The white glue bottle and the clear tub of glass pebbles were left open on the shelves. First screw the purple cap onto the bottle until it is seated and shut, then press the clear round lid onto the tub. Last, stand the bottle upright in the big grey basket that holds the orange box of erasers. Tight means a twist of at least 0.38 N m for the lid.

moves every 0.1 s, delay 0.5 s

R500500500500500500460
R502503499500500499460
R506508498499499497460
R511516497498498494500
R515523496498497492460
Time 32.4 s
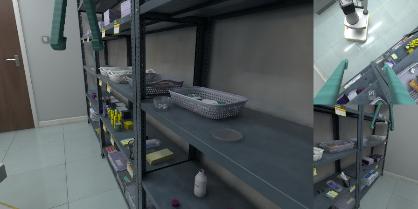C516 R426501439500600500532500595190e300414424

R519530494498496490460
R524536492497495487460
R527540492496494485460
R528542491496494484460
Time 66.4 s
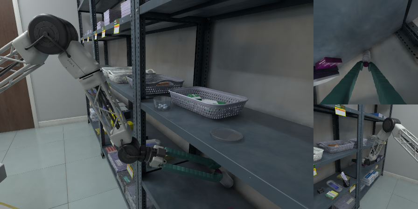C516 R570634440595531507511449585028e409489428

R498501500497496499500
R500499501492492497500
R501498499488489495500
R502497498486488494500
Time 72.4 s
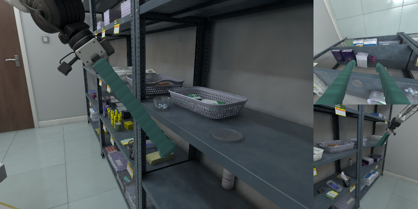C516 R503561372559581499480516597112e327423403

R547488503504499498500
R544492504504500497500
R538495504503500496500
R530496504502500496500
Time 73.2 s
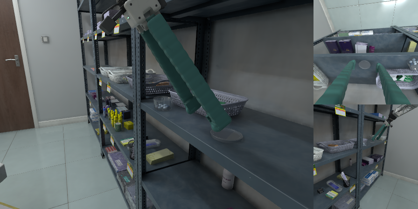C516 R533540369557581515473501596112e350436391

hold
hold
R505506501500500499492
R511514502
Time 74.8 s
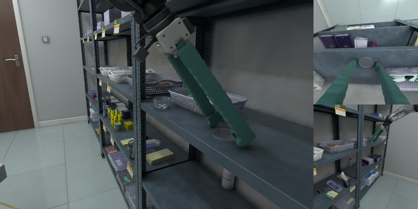C516 R548552372559579517472500596104e364446389

hold
hold
hold
hold
hold
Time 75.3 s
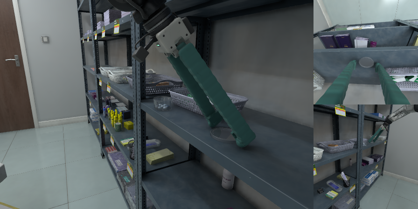C516 R548552371559579517472500596102e364446389

R500500500500500500495
R498496500
R496490500
R493480501
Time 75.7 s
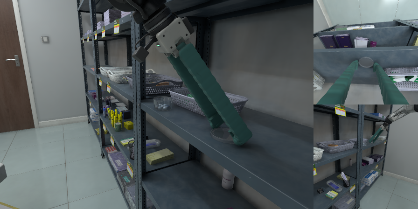C516 R548552372559579517472500596082e364446389

R491472502
R487463505
R481457511
R476462522
R472474535501499499500
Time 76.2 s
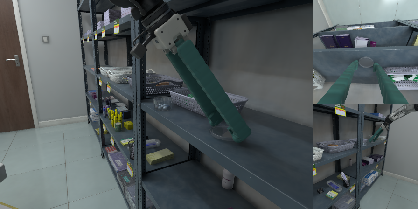C516 R547549372559579517472500596081e363445389

R470489544501499498500
R470496548501500498500
R470500549501500499500
R470502550501499500500
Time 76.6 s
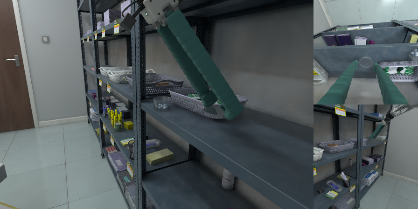C516 R540534375559579517472500596081e356440392

R470501549501499499500
R471501548501499499500
R471501548502499499500
R472501548
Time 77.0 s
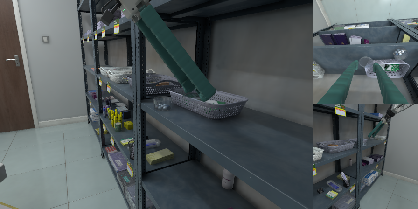C516 R530529391562576517473501596081e340429401

R474501543501499499500
R477501537
R482500529501499500500
R487500522502499500500
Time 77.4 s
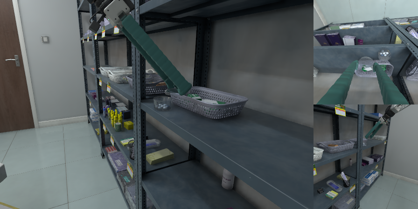C516 R516530414565574517473501596081e325421410

R493501513
R496500505
R499501501
hold
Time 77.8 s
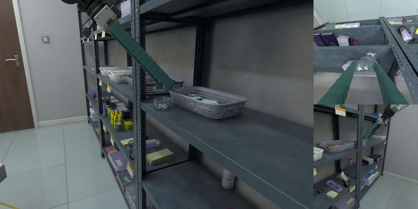C516 R505530431567572518473501596081e313417417

hold
R500505499499495500500
R501509499500491500500
R502513499501493500500
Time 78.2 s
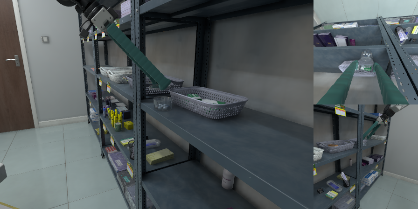C516 R502531436567572519472500596081e309416418

R501513500
R501514501
R502514501499500500500
R504512501
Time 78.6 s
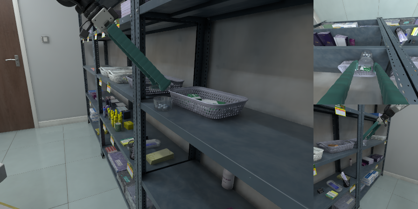C516 R502532436566572522468501595081e310416418

R505509502
R505505502
R505501502
R505500502
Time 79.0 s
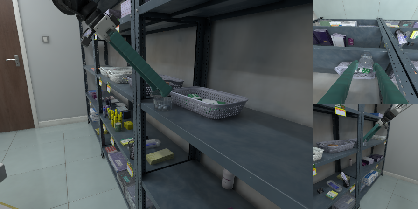C516 R503538436565572525464500593081e314417416

R505500502
R504501502499500502500
R502502502498500505500
R502503502498500507500
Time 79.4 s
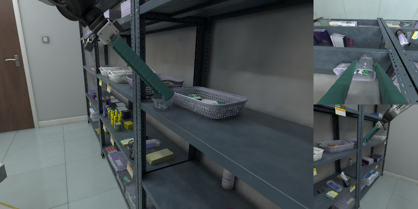C516 R505541437565572525464500593081e317418416

R502503500498500506500
R501503498499500504500
R499502499
R499502499500500500500
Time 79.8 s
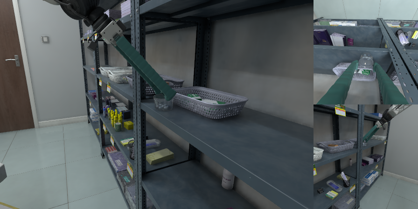C516 R507541437563574524464500593081e319419416

hold
hold
R500504500
R500507500
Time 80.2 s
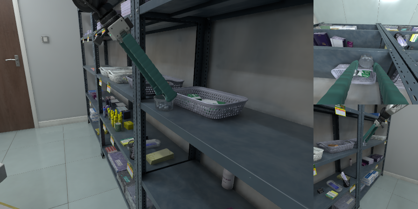C516 R507543437557579523464499593081e324421417

R500509500
R500511500
R500513500
R500515500
R500515500
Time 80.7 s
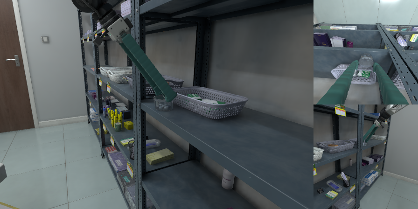C516 R507543437557579523464500593081e324421417

R500516500
hold
hold
R500512500
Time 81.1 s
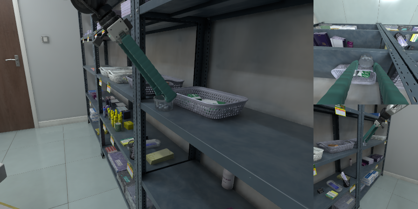C516 R507543438558578523464500593081e324421417

R500508500
R500504500
R500499500
R500497500
R500496500
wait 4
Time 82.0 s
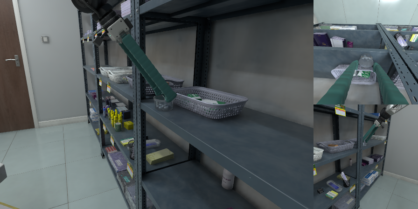C516 R507543437557579523464500593081e324421417

hold
R500502500
R500503500500500500521
R500503500
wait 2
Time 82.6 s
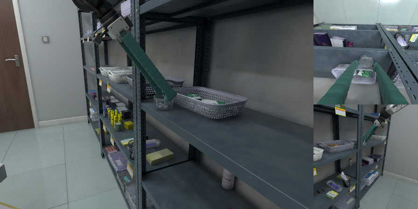C516 R507542437557579523464500593081e324421417

hold
hold
hold
hold
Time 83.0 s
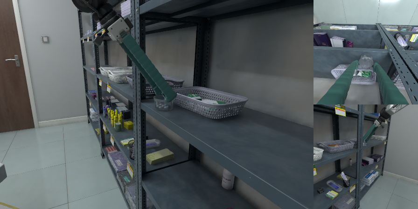C516 R507543437557579523464500593081e324421417

R499499499
R497495498
R493490497500500500460
R487484495499500500460
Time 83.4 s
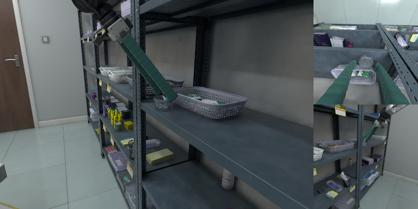C516 R507543438557579523464500593102e324421417

R480482492499501500460
R471485489498502499460
R464493486496503498463
R460505486494504497500
R461518486493505497500
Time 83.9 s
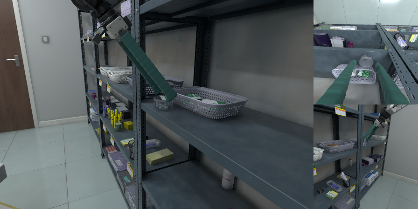C516 R506541437557579523464500593102e322420417

R467530486493505498500
R475537486494504498500
R485543487495503498500
R492545488495503498500
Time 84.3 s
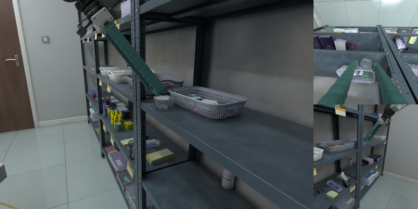C516 R497536433559578520465502594082e309416417

R501546490495503497500
R508546492497502496500
R515543496498501496500
R520538498500500496500
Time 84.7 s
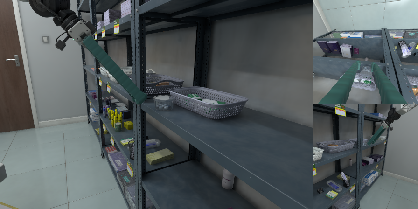C516 R481546426565576508473513595058e296413419

R526535502501499495500
R531533504502498494500
R536530507504498493500
R538528508504498493500
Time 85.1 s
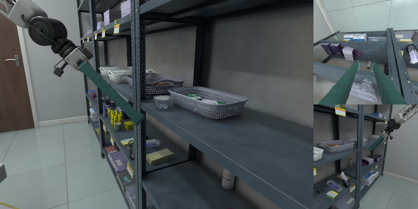C516 R480566422569572501477520595058e303414420

R540525508505498493500
R541524508505497493500
R541523508505496493500
R541523509505496493500
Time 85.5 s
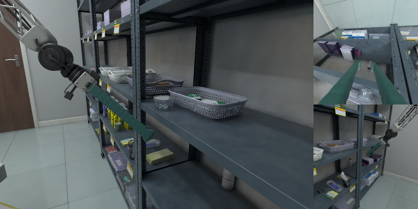C516 R491581423574567503477521595058e321420419

R542522508506495493500
R542522508506495493500
R542521507506494492500
R543521508506494492500
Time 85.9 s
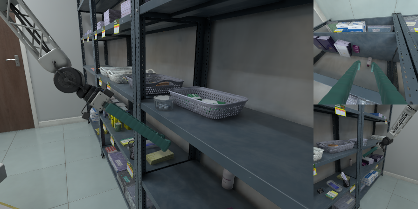C516 R508592427579560509476516596058e342429418

R543521507506494492500
R543520508506494492500
R543520508507493492500
R543521507507493492500
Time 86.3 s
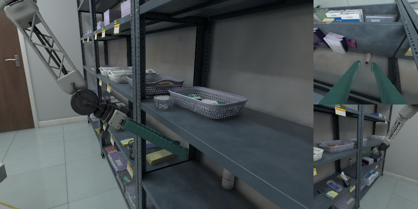C516 R525602430583552519471511595058e363442414

R542520506507493491500
R540519507507493491500
R536518505506493492500
R531515504505494493500
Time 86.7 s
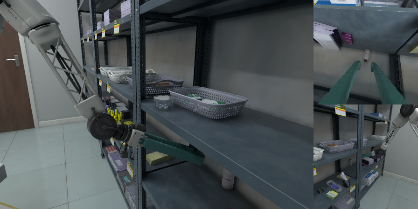C516 R543611434585542530464506593058e383458408

R524510503504496494500
R518507503503498496500
R510503501502499497500
R504501500
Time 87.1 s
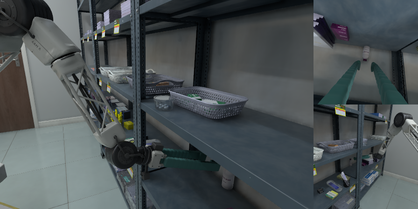C516 R560620438585531543454502589058e401479401

R501500499
hold
hold
hold
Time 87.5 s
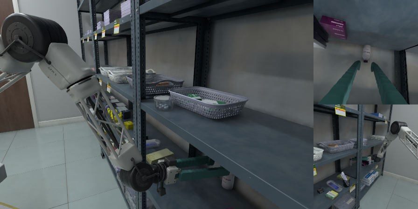C516 R571625440583522551448500586058e411495397

R505501503500500500494
R512502507
R519504512
R523505514
R523506513
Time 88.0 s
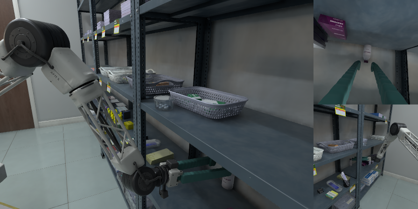C516 R572625440583521551448500585058e412497397

R520504511
R515503509
R511503507
R506501504
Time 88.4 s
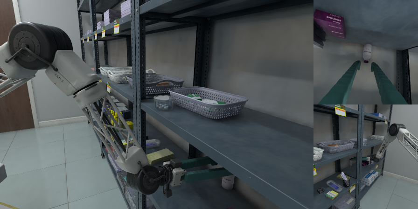C516 R577626442583521551447500585057e414500398

hold
hold
R499500500500500500460
R500500500500500500460
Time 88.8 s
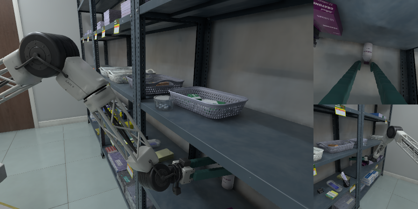C516 R585628447583521551447500585052e418505402

R500500499500500500460
hold
R500499500500500500460
R500499500500500500460
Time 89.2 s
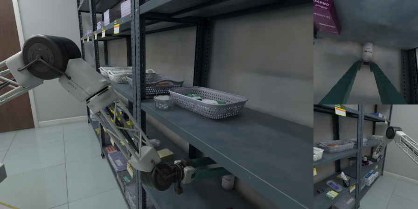C516 R587629448583521551448500585052e418506403

R500499500500500500466
hold
hold
hold
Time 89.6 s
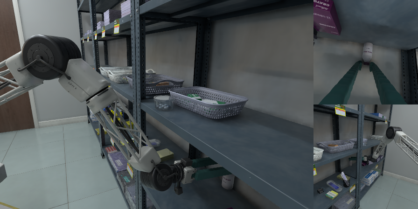C516 R587629448583521551448500585042e418506403

hold
hold
R495495497
R489490494
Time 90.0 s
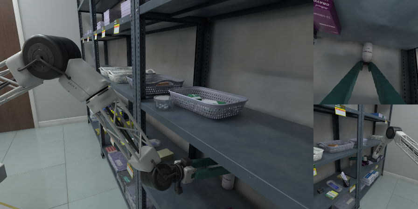C516 R587629448583521551448500585028e418506403

R480484491
R472482491
R462479492500499500500
R454479494
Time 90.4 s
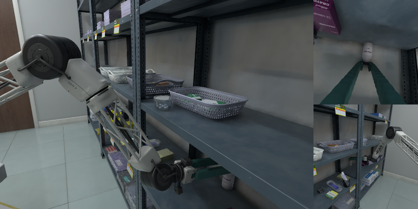C516 R587629448583521551448500585028e418506403

R449478495500498500500
R448478495500497500500
R447478496500496501500
R447478496
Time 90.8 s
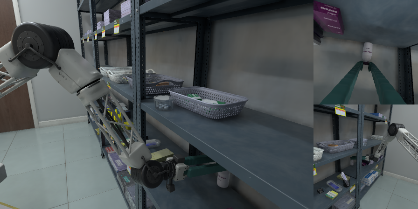C516 R577622445584521550449500586028e414499401

R447479496500497500500
R447479496500497500500
R446479496
R446477495500497500500
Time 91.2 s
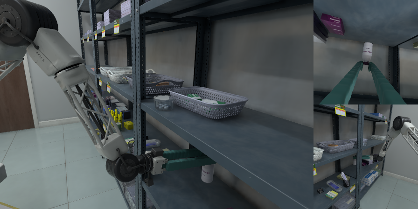C516 R556614442583521551448500585028e404483399

R447478495500497500500
R448478495
R447477497501497501500
R448476497
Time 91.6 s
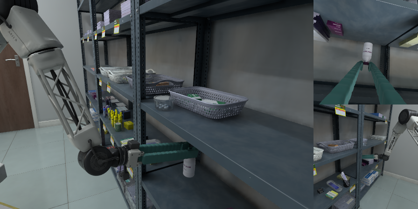C516 R536606441583521552446500584028e392469396

R449474499500497500500
R450472502
R451469504
R454467508
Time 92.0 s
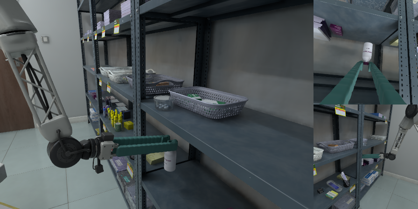C516 R511596439582521554445500583028e379456393

R458463512
R461460515500498500500
R465457519
R470456522
